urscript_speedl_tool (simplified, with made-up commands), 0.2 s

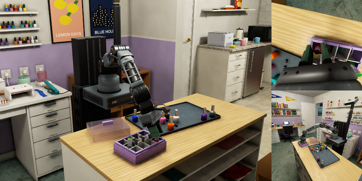R 93 537 1090, 38 91 -18, -46 1 -89, 26. Base. Camera 622, 0 30 95, 100 0 0

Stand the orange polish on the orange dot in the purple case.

speedl(in_tool([0.012, 0.000, -0.026, 0.00, 0.00, 0.00]), a=5)
rq_move(184)
set_base([0.000, 0.000, 0.00])
